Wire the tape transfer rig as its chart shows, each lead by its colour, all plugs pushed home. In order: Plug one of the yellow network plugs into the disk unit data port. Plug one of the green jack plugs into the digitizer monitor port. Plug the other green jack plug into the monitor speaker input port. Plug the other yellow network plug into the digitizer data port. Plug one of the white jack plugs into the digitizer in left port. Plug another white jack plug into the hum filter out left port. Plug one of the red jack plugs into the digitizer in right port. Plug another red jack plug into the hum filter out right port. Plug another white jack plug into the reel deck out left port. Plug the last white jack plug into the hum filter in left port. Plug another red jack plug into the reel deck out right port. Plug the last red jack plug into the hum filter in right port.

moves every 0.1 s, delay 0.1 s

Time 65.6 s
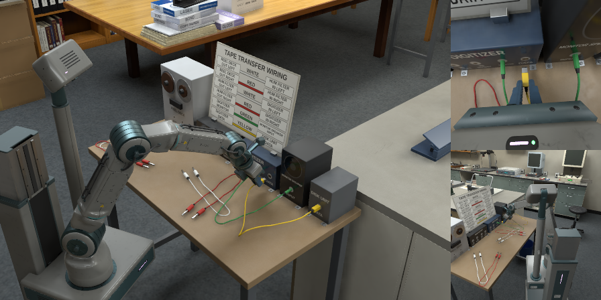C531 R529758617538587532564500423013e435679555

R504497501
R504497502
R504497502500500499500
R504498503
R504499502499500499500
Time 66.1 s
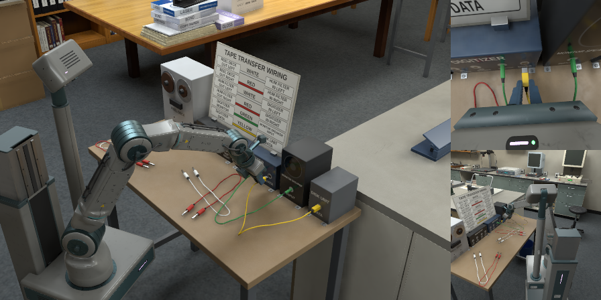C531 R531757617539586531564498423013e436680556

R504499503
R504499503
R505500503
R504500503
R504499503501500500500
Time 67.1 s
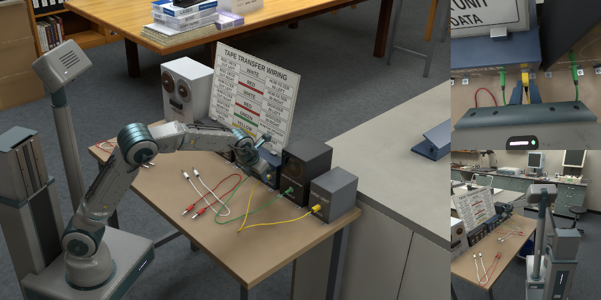C531 R534756620537587533564501423013e440682557

R507500506
R508500507500500498500
R508500507
R506500505
R505500504
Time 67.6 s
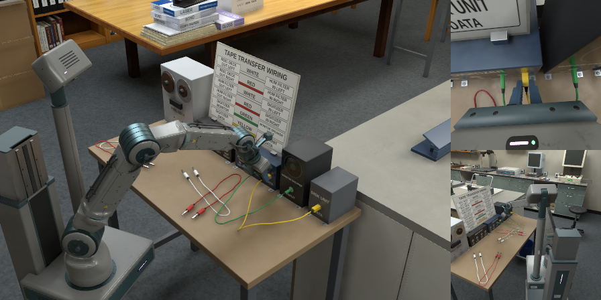C531 R535756621537587531564500423013e441683558

R503500503
R502500502
hold
hold
R500500500500500500500
hold
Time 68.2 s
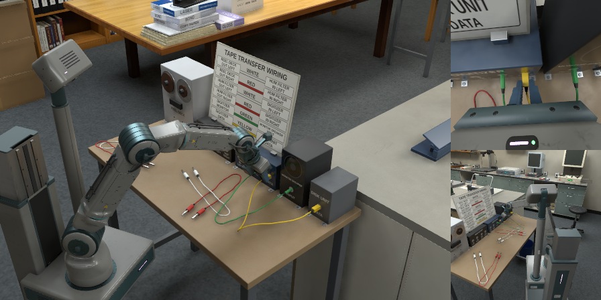C531 R535756621538587531564500423013e440682558

hold
hold
R500500500
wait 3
R500500500500500500515
hold
hold
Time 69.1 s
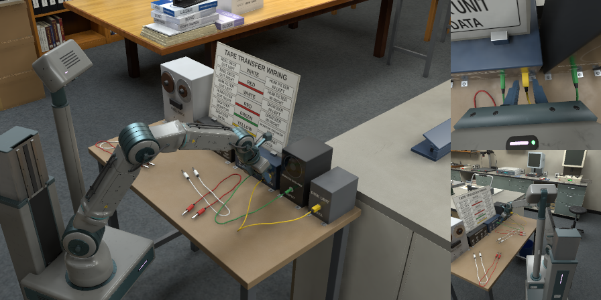C531 R535756621538587531564499423028e440682558

R499498499
R497494498
R489486494501498500500
R477477489501496500503
R463475492501489499500
R452480503500479499500
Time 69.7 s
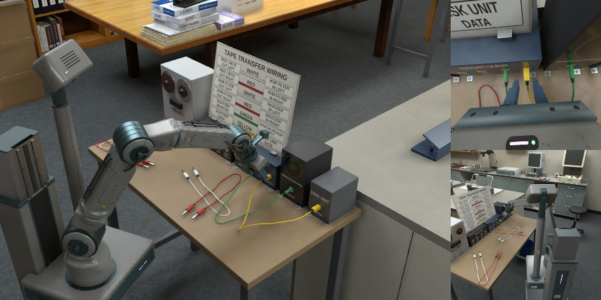C531 R530751618538587533566500425030e435679555

R447490516500471500500
R447498527500466501500
R447503532500463500500
R447505534500462500500
R446506534500462500500
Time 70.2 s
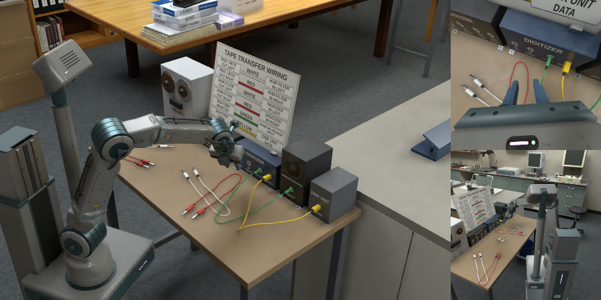C531 R504747626518586547594499466031e424674550

R447508534500463501500
R451512531501465501500
R456518527501469501500
R467524520500477500500
R480526512500486500500
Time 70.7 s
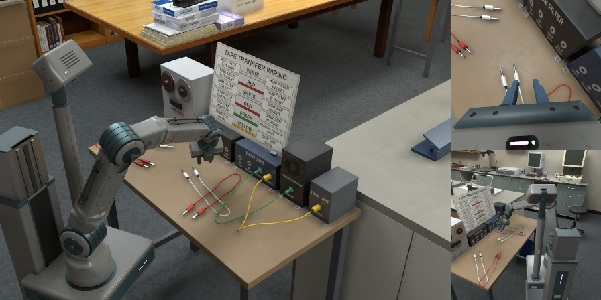C531 R478752642487586549596499528031e431678549

R492521505500494500500
R498513501
R499506500
hold
hold
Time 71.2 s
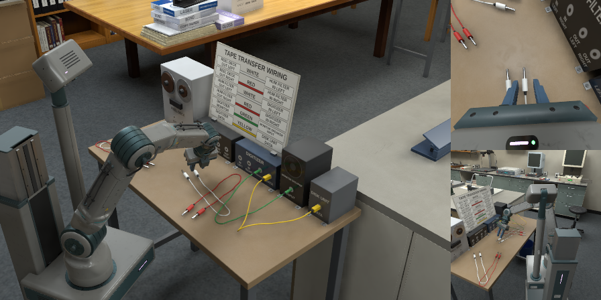C531 R473761645481587546592499540031e437681550

hold
R500501500
R500504500
R499510499500501501500
R498513498500502501500
R498512498
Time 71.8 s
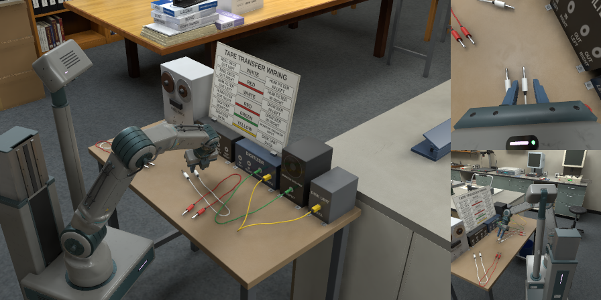C531 R473763645481586546592500539031e438681550

R499509498
R500506499500501500500
R500503500500501500469
hold
R500501500
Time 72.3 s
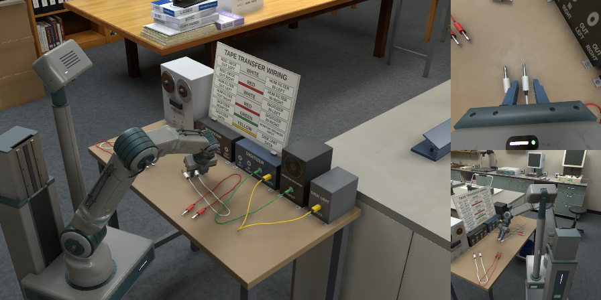C531 R473768645481586547593500537031e439682550

hold
hold
hold
hold
hold
R500500501
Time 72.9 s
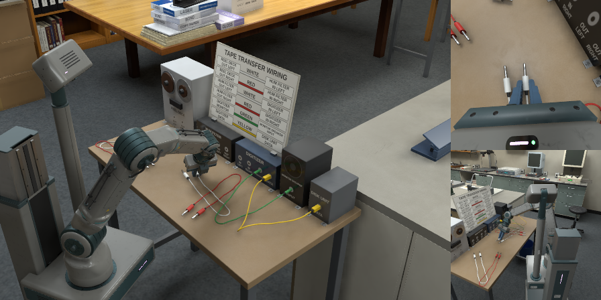C531 R472768645481586547593500537012e439682550

R500497501
R500491500
R500479499
R501469499500501500500
R504467500500507500500
R509472499500514501500
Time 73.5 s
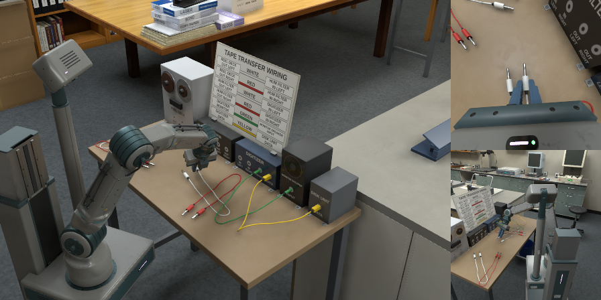C531 R473760645482586547593500537012e435680549

R514482498500523501500
R519491496499530500500
R521497496499535500500
R522499496500536500500
R522500496500536500500
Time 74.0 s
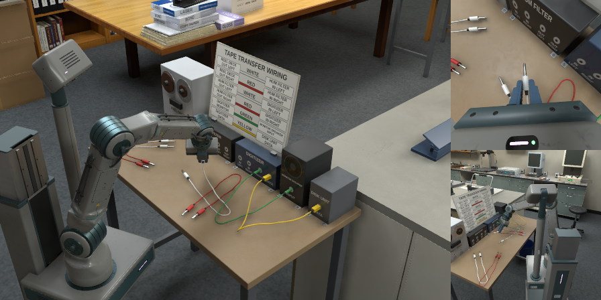C531 R480752643502587550600501494012e422673553

R522501496500535499500
R523504498499533500500
R524508500499531500500
R524511503500526500500
R521512505500520499500
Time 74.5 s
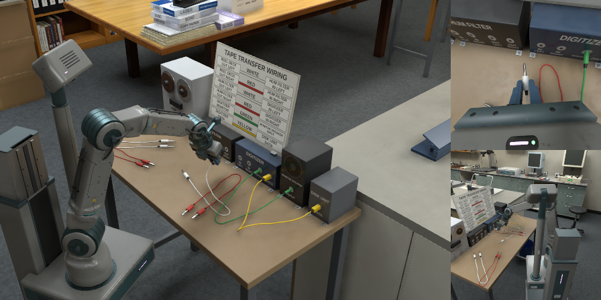C531 R492753642530587539579501438012e417672561

R516511505500512500500
R511508506500506500500
R508503505
R506501504500501500500
R503500503
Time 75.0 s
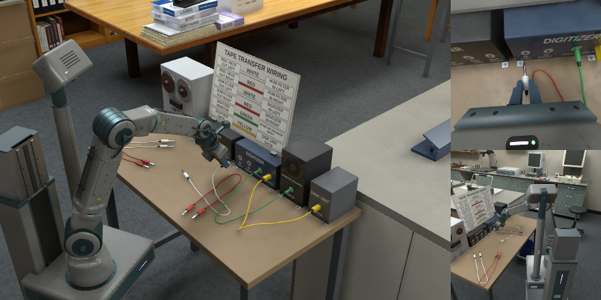C531 R500758645538587533565500424012e422674566

R502500502
hold
hold
hold
hold
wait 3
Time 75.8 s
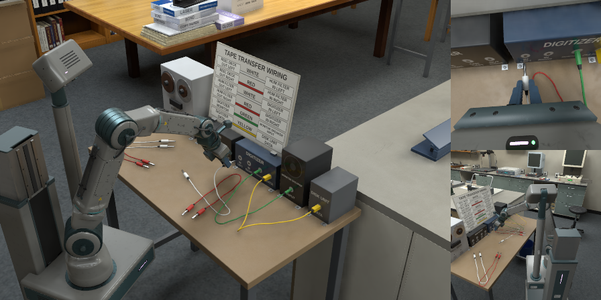C531 R501758646538587532564501423012e424675567

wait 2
R501499500500500499500
R503498500501500498500
R504497501
R505498501501500499500
R505499502501500499500
R505499502
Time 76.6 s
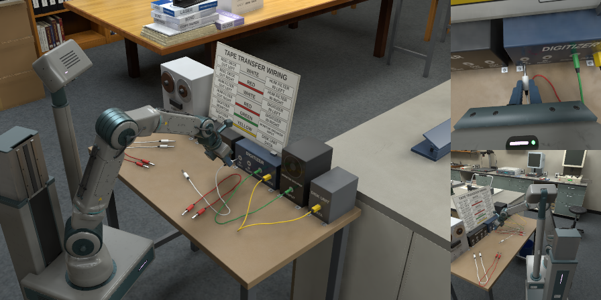C531 R503757647539585534565500424012e424675567

R505499503501500499500
R505499503
R504499504
R504499504
R505500504
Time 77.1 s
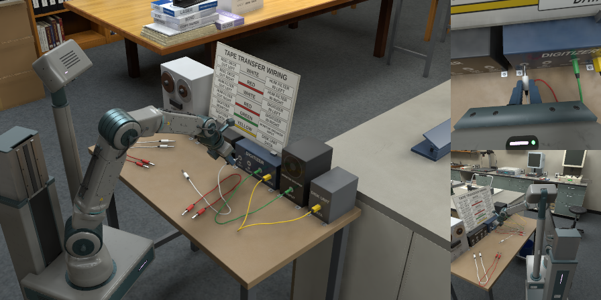C531 R505757648540585534564500424012e426676567

R505500504
R504500503500500499500
R504500503
R505500504501500499500
R506500505
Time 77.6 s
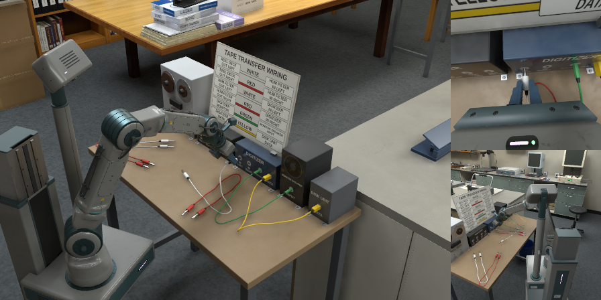C531 R507757650541585534564500424012e428677569

R506500505
R507500506
R508500506
R509500507502500498500
R510500508
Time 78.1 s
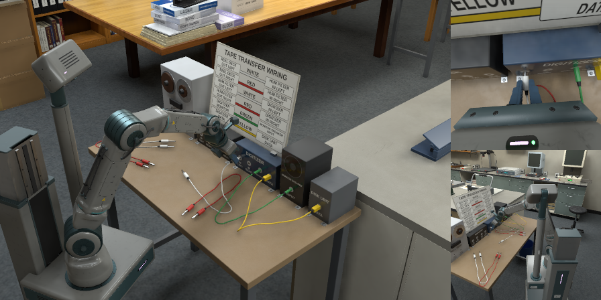C531 R508757651540585534565500424012e430678570

R511500509
R510500508
R509500507
hold
hold
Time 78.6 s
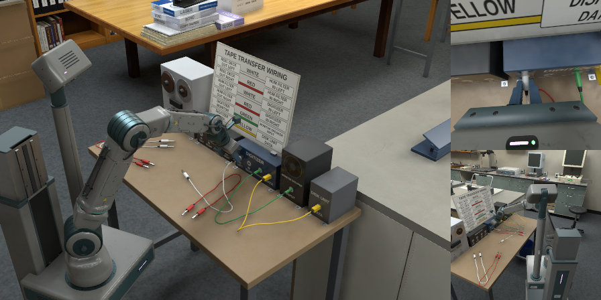C531 R510757652540585534564500424012e432679571

R506500504
R504500503
hold
hold
R502500502
R501500501501500498515
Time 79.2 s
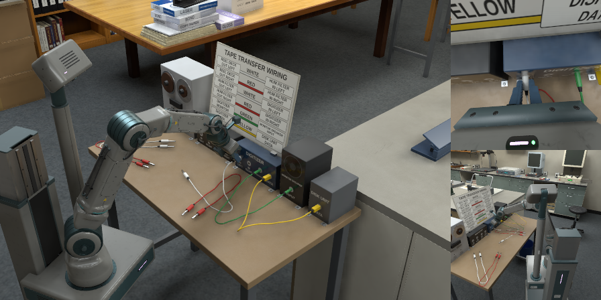C531 R510757652540585534564500424012e431679571

R501500500
hold
hold
R499500500
R497497498
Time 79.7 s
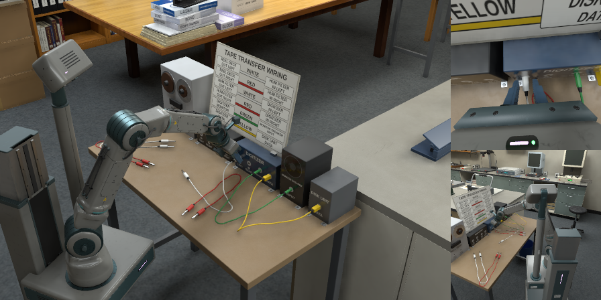C531 R511757653542584535564500424027e431678571

R494493495
R486484490500498500500
R478477485500495500503
R471477484500489500500
R467483487499482501500
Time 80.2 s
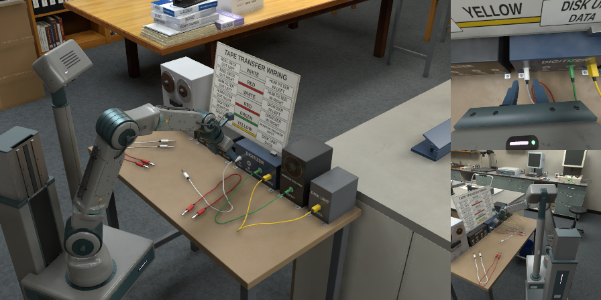C531 R504750648540584537568500427030e424675566

R466492490499476501500
R466497493499472501500
R468502496499469500500
R468504498499467500500
R467506498499466500500
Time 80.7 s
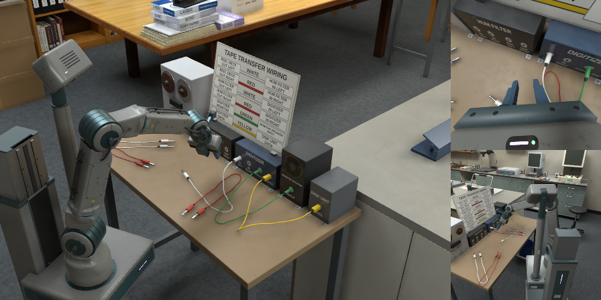C531 R487747644520585549594498465030e415671557

R466506497499466501500
R466508497499467501500e515505486
R468510497499468500500
R472516497499471500500
R477521498499477500500
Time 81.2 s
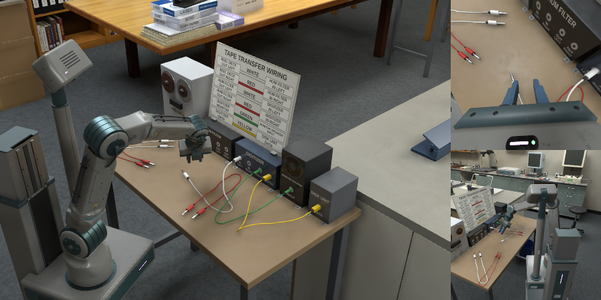C531 R470752642490586550597498522030e420673551

R485524499499485500500
R492523499500492500500
R497516500500497500500
R500509500
R500503500
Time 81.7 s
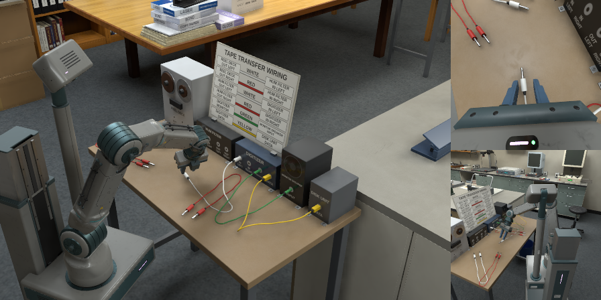C531 R464762642481586546591498541030e429676548

hold
hold
hold
R500501500
R499504499500499500500
R498508498500498501500
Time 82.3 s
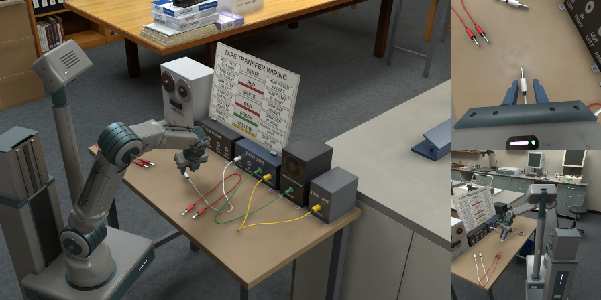C531 R464763642481587546591498541030e429677548

R497511498499497501500
R497511498499497501500
R498508499
R500505499
R500503500500500500469
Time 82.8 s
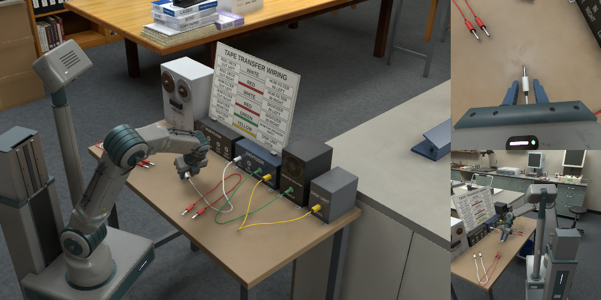C531 R463767641478587545590500544030e433678548

hold
hold
R500501500
hold
R500498500
R500493500
